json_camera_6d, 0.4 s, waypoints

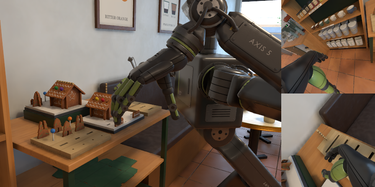R -154 -23 1492, -81 55 -19, -5 27 96, 29, tips 15 25 124, 24 69 125, 6 69 125, -10 40 66, -21 39 60. L 13 43 489, -3 97 22, 99 0 14, 96, tips 15 12 123, 21 -106 124, 4 -106 125, -13 -107 122, -28 -104 102. Base. Camera 1236, 2 -97 -22
{"right": {"position": [-0.154, -0.023, 1.492], "rotation": [-0.579, -0.793, 0.191, -0.049, 0.267, 0.962], "gripper": 0.029, "thumb": [0.015, 0.025, 0.124], "index": [0.024, 0.069, 0.125], "middle": [0.006, 0.069, 0.125], "ring": [-0.010, 0.040, 0.066], "little": [-0.021, 0.039, 0.060]}, "left": {"position": [0.013, 0.043, 0.489], "rotation": [-0.133, -0.223, 0.966, 0.991, -0.005, 0.135], "gripper": 0.096, "thumb": [0.015, 0.012, 0.123], "index": [0.021, -0.106, 0.124], "middle": [0.004, -0.106, 0.125], "ring": [-0.013, -0.107, 0.122], "little": [-0.028, -0.104, 0.102]}, "base": [0.000, 0.000, 0.000]}

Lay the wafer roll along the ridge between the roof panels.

{"right": {"position": [-0.172, -0.026, 1.594], "rotation": [-0.116, -0.985, -0.128, -0.203, -0.102, 0.974], "gripper": 0.030, "thumb": [0.015, 0.024, 0.124], "index": [0.024, 0.069, 0.125], "middle": [0.006, 0.069, 0.126], "ring": [-0.010, 0.040, 0.065], "little": [-0.021, 0.039, 0.060]}, "left": {"position": [0.012, 0.044, 0.489], "rotation": [-0.133, -0.223, 0.966, 0.991, -0.008, 0.135], "gripper": 0.096, "thumb": [0.015, 0.012, 0.123], "index": [0.021, -0.106, 0.124], "middle": [0.004, -0.106, 0.125], "ring": [-0.013, -0.107, 0.122], "little": [-0.028, -0.104, 0.102]}, "base": [0.000, 0.000, 0.000]}
